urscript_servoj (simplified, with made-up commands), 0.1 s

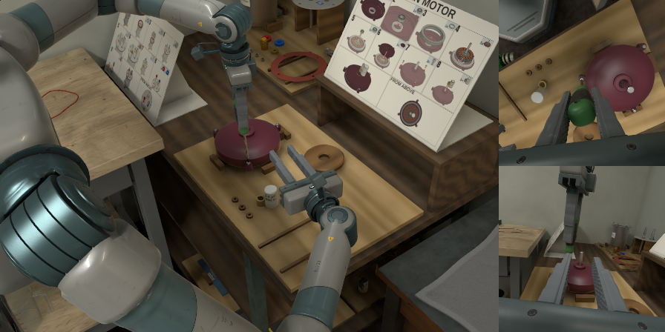R joints 27 23 -43 88 -60 43 -84, 600 62 201, 16 99 0, 99 -16 -1, 34. L joints 83 43 -93 104 -97 84 -139, 594 230 210, 0 0 -100, 35 94 0, 33. Torso joints 841. Base. Camera 50 -782 1055, 36 66 -66, 84 -54 -8
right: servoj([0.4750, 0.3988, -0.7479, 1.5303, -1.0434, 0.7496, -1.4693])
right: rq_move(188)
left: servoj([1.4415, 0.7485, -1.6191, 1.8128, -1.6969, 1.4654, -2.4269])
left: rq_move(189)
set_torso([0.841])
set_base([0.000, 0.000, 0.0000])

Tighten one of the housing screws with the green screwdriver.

right: servoj([0.4744, 0.3991, -0.7478, 1.5314, -1.0435, 0.7493, -1.4691])
left: servoj([1.4588, 0.7511, -1.6187, 1.8166, -1.6820, 1.4745, -2.6151])
left: rq_move(254)
set_base([0.000, 0.000, -0.0003])
